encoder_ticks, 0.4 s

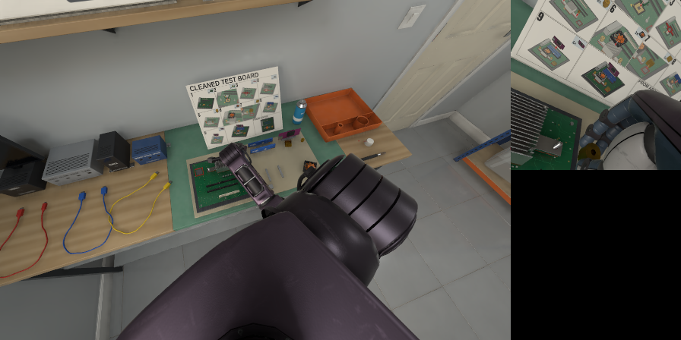R joints 2 2 2 106 -22 -80 41, 442 -245 105, 0 0 -100, 71 -71 0, 9, tips 13 28 104, 21 49 106, 5 50 105, -9 36 47, -18 35 43. Torso joints 826. Base. Head -42 62. Camera 98 -45 728, 35 -32 -88, -67 -74 0
2067,2076,2073,3259,1793,1133,2518,9,13,28,104,21,49,106,5,50,105,-9,36,47,-18,35,43,826,0,0,2048,1571,2750

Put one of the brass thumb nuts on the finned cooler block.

2170,2040,1967,3139,1815,1185,2448,0,15,45,98,19,39,102,5,42,101,-9,36,47,-18,34,43,826,0,0,2048,1571,2750
